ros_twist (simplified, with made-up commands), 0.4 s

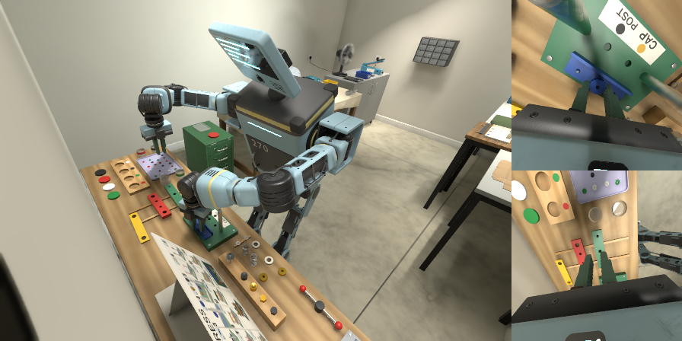R 416 -342 221, -1 -1 -100, -99 10 1, 15. L 471 -28 43, -2 0 -100, -28 96 1, 27. Base. Camera 804 539 761, -62 -54 -58, -68 73 5

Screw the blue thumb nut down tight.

right_twist: {linear: {x: 0.000, y: 0.000, z: 0.000}, angular: {x: 0.00, y: 0.00, z: 0.00}}
right_gripper: {position: 0.015}
left_twist: {linear: {x: -0.002, y: -0.011, z: 0.000}, angular: {x: -0.03, y: 0.01, z: -2.05}}
left_gripper: {position: 0.025}
cmd_vel: {linear: {x: 0.000, y: 0.000}, angular: {z: 0.000}}
